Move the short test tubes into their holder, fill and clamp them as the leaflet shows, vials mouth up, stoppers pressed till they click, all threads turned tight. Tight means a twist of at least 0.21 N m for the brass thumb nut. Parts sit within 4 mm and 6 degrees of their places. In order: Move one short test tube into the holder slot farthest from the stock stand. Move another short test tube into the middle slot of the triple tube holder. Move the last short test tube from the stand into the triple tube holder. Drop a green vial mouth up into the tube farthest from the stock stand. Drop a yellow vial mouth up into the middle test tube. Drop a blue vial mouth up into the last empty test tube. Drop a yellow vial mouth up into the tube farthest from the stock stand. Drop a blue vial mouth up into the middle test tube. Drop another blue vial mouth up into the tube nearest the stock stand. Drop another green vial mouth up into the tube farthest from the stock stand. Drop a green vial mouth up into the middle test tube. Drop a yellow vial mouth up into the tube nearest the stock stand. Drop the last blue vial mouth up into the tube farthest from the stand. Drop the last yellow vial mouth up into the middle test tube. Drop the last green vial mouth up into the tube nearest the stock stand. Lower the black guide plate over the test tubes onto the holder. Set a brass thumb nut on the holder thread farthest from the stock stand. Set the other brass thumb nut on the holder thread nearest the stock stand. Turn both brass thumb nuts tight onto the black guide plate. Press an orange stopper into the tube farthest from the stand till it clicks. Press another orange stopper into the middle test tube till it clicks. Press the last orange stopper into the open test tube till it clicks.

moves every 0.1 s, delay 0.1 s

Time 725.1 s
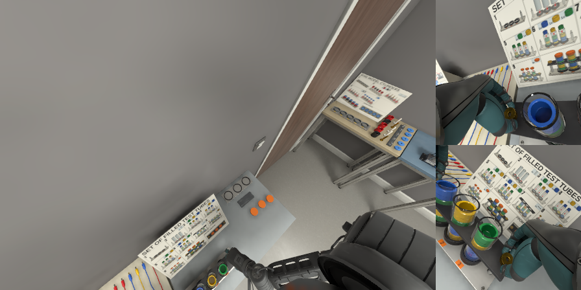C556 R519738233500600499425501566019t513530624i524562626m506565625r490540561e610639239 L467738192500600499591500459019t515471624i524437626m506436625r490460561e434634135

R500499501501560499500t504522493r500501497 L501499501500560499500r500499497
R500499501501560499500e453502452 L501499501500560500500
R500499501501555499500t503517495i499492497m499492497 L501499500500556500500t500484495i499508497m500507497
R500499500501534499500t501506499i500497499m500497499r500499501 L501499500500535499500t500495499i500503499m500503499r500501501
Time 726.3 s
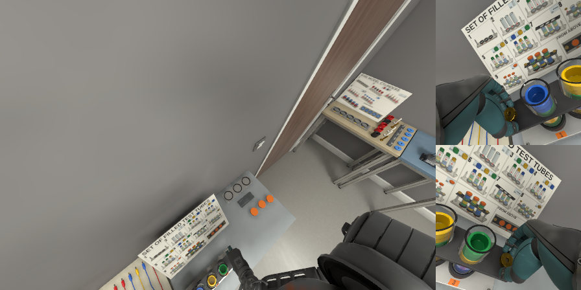C556 R519738233501600500442501582029t513524625i524568626m506569625r490540559e607640235 L467738193501600500580499439028t515475624i523432626m506432626r490460560e429632135

R500499500499444501500t501507500i500494500m500495500 L499500500499444501500t500494500i500506500m500505500
R500499501500462501500t500504499i499497499m500499499 L499500500499463501500t501496499i499503499m500502499
R500499500499484501500t500512496i499493498m500496498r500500499 L500500499499484501500t502488496i499504498m500506497r500499498
R499500498499495500500t500520493i498488496m500493497r500500497 Lt503481494i498508497m500510495r500500497
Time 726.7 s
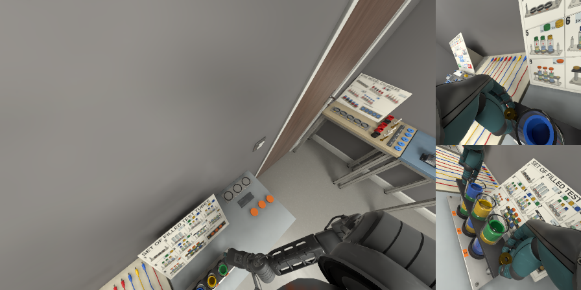C556 R520738233501600501402501522021t516528625i525565626m506564626r490540566e611638258 L467738193501600500600499509021t514471625i524436626m506434626r490460566e444639136

R500500499499501500500t500517495i498490497m500494498 L500500499500501500500t502478492i498509497m499511495
R499499499500521500500t500515496r500500497e502502473 L500500499500521500500t501481494m499510496r500500497
R498499499500544500500r500500497 L500500500500544500500t501485495i499507498m499508497r500500497
R498500500500556500500t502516495i498490497m500493498 L499499500500557500500t500483495i499509498m500509497e459480498
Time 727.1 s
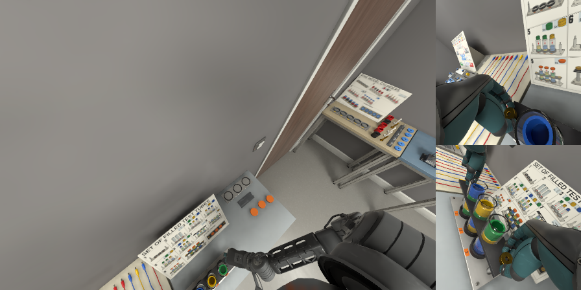C556 R520738233501600499405501530019t514530624i524564626m506564625r490540563e611638256 L467738193501600499600499501019t516470624i523436625m506436625r490460562e443639136

R499499501500559500500t504519494i498490497m500492497r500500497 L499499500500560500500t500481494i499510497m500510496r500499497
R499499501501559500500t505521493i498489497m500491497e470505438 L499499500501560500500t500480493m500511496
R499499500501560500500t505522492i498489496r500501497 L500499500501559499500t500479493r500499497
R499499501501560500500i498488496 L500499501500560499500r500499498e462474508
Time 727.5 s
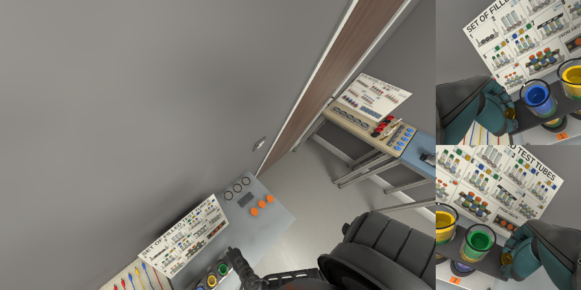C556 R519738233500600499458501591019t513530624i524563626m506564625r490540559e604640228 L467738192500600499567500426019t516470624i524437625m506436625r490459559e426630135

R499499501501557499500r500501498 L500499501500557500500
R499499500500537499500 L500499500500538500500
R500499500500515499500 L500499500500516499500t500479493r500499499
Rt505521493m499491496r500502499
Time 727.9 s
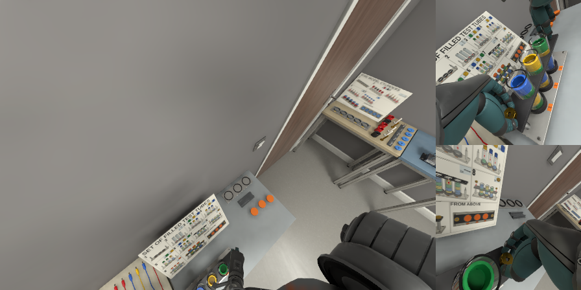C556 R519738233500600499532501595018t513530624i525563626m507564625r490541557e587640210 L467738192499600500499500400019t516470624i524437625m506436625r490458557e414621138

Lt499485496i499507498m500508497r500499499
Lt498486496i499506498
hold
hold
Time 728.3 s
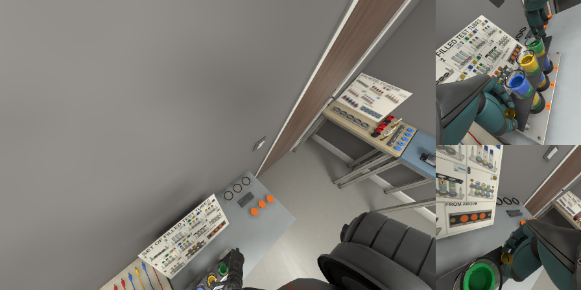C556 R519738233500600500534500594018t514530624i525563626m506563625r490543556e586640210 L467738192500600500496500400019t516470624i524437625m506436625r490457556e413621138

R499498501 L501499501
hold
hold
Rt503518495i498491497m500494498 L500499501500499500500t500488497i499504499m500506498
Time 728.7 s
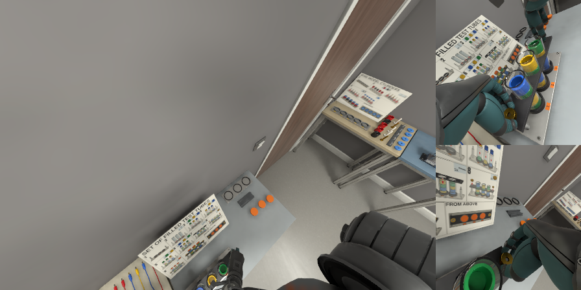C556 R519738233501600499534500594018t514530624i525563626m506563625r490543556e586640210 L467738192500600500496500400019t515470624i524437625m506436626r490457556e414621138

R500498501500495501500t501507498i499496499m500498499 L500499501500495500500t500495499i500502500m500502499
R500498501500475501500t500499500i500501500m500501500 L500499501500476500500t500501500i500499500m500499500
R499499501500454500500t500497500i500503500m500503500e540501534 L500499502500454500500t500503500i500497500m500497500e523518494
R500499501500444500500t500496500i500504500m500504500 L501500501500444500500t500503500i500496500m500497500
